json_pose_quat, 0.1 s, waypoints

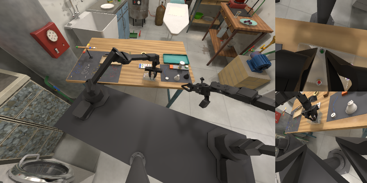R 301 -147 181, 31 69 -65, 60 -67 -43, 66. L 419 105 18, -33 -7 -94, -16 99 -2, 19. Camera -144 25 691, 48 19 -85, 37 -93 0
{"right": {"position": [0.301, -0.147, 0.181], "rotation": [0.322, -0.875, -0.243, -0.267], "gripper": 0.066}, "left": {"position": [0.419, 0.105, 0.018], "rotation": [0.167, 0.079, -0.982, 0.022], "gripper": 0.019}}

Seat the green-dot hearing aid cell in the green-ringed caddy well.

{"right": {"rotation": [0.321, -0.875, -0.243, -0.267]}, "left": {"position": [0.418, 0.105, 0.014], "rotation": [0.166, 0.084, -0.982, 0.024], "gripper": 0.013}}
